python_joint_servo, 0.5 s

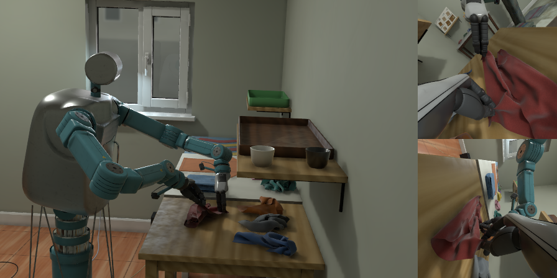R joints 68 53 -80 121 28 -35 -7, 528 -118 83, 66 -1 -75, 14 98 11, 0, tips 17 49 122, 22 60 125, 5 40 122. L joints 76 11 -69 56 86 -60 -53, 599 6 26, 7 2 -100, -7 100 1, 0, tips 12 -39 125, 21 -47 125, 4 -50 126. Torso joints 224. Base. Camera 613 -1930 710, -4 98 -21, 100 4 4
right.servo_j([1.187, 0.931, -1.400, 2.111, 0.487, -0.612, -0.116])
right.gripper.move(0.000)
right.move_thumb(0.017, 0.049, 0.122)
right.move_index(0.022, 0.060, 0.125)
right.move_middle(0.005, 0.040, 0.122)
left.servo_j([1.321, 0.192, -1.212, 0.983, 1.503, -1.054, -0.929])
left.gripper.move(0.000)
left.move_thumb(0.012, -0.039, 0.125)
left.move_index(0.021, -0.047, 0.125)
left.move_middle(0.004, -0.050, 0.126)
torso.move(0.224)
base.move(0.000, 0.000, 0.000)

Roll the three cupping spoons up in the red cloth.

right.servo_j([1.187, 0.931, -1.400, 2.110, 0.486, -0.611, -0.116])
right.move_thumb(0.019, 0.068, 0.112)
right.move_index(0.020, 0.045, 0.119)
right.move_middle(0.005, 0.038, 0.120)
left.servo_j([1.272, 0.409, -1.251, 1.447, 1.248, -0.896, -0.667])
left.move_thumb(0.018, -0.069, 0.112)
left.move_index(0.019, -0.031, 0.117)
left.move_middle(0.005, -0.040, 0.121)
